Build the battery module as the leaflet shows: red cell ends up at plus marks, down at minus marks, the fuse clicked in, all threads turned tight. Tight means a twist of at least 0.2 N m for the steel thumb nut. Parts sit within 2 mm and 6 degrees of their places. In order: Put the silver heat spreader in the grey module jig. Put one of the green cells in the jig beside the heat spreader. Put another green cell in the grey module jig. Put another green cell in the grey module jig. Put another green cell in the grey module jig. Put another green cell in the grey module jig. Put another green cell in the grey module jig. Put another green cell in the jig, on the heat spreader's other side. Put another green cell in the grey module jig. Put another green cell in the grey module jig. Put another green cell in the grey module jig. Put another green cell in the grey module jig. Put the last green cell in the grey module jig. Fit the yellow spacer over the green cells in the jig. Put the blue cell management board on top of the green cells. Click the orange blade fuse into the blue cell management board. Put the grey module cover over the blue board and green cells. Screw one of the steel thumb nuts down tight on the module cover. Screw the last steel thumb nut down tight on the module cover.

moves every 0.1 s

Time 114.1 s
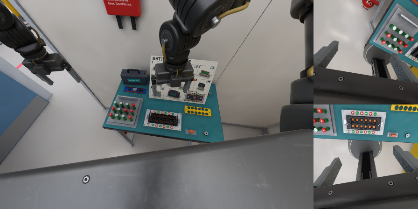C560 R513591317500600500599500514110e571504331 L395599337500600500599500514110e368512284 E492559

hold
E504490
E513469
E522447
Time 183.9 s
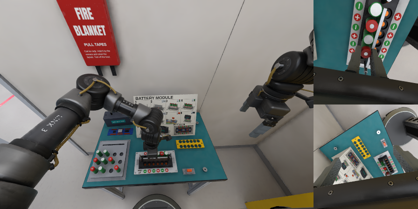C545 R586587314500600500476500403110e636507279 L495662312500600500505500400020e444562327 E498545

L500505500
L500505500
L499505500
L499505500
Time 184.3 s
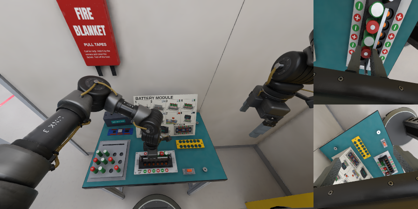C545 R586587314500600500476500403110e636507279 L495664312500600500505500400020e444564327 E498545

hold
L500501500
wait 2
L500501500500500500510
L500501500500500500505
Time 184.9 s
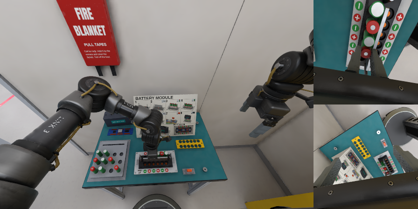C545 R586587314500600500476500403110e636507279 L495665313500600500505500400020e444564327 E498545

hold
hold
hold
hold
L500495499
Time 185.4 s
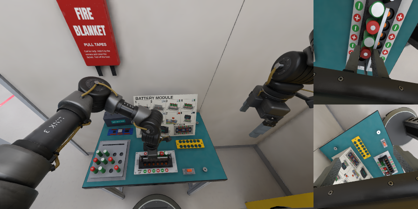C545 R586587314500600500476500403110e636507279 L495665312500600500505500400025e444564327 E498545

L500488500
L499475500
Re500500499 L498461500e496467502
L488459499500500500507e486464502
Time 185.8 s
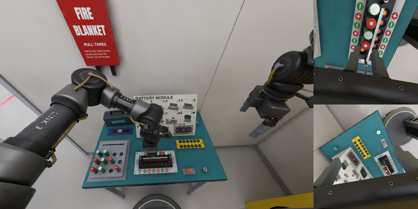C545 R586587314500600500476500403110e636507279 L494653312500600500505500400025e443557327 E498545

L469470497e470473501
L452486495e454488500
L442499495e446496498
L440507495
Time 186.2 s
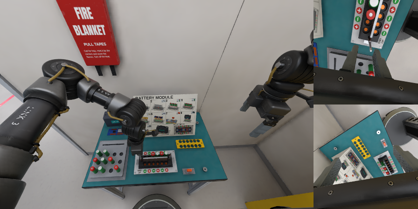C545 R586587314499600500476500403110e636507279 L475648311500600500505500400032e427550327 E498545

L441509495
L441509494
L441509494
L441509494e441505479
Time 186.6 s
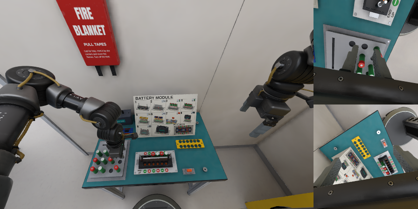C545 R586587314499600500476500403110e636507279 L452652308500600500505500400032e403552322 E498545

L440509494e440503473
Re500500500 L442508495e441503468
L444508495e442505464
L454510496e454506468
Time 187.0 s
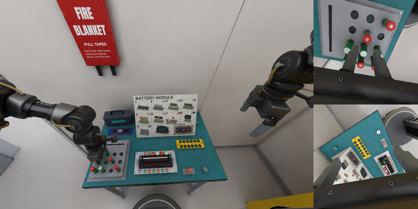C545 R586587314500600500476500403110e636507279 L429655306500600500505500400032e380554309 E498545

L472513497e474508480
L487512499
hold
L500502500
